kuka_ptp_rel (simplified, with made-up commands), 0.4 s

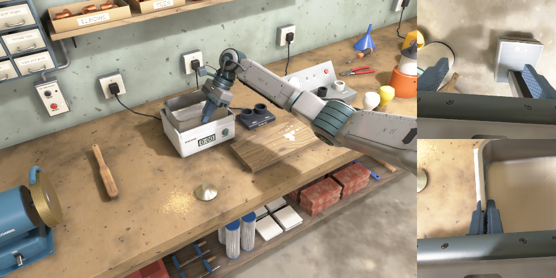R joints 39 51 55 -109 91 -69, 641 -652 129, 39 40 -83, 71 -71 0, 3. L joints -16 144 122 133 -49 24, 451 377 308, 0 0 -100, 0 -100 0, 110. Torso joints 808. Camera 359 88 703, 26 -72 -64, -95 -29 -6

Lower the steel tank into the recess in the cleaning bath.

R: PTP_REL {A1 0.06, A2 -0.09, A3 -0.13, A4 -0.14, A5 -0.23, A6 -0.25}
R: GRIP(0.0)
L: PTP_REL {A1 -0.06, A2 0.10, A3 -0.05, A4 0.11, A5 0.04, A6 -0.07}
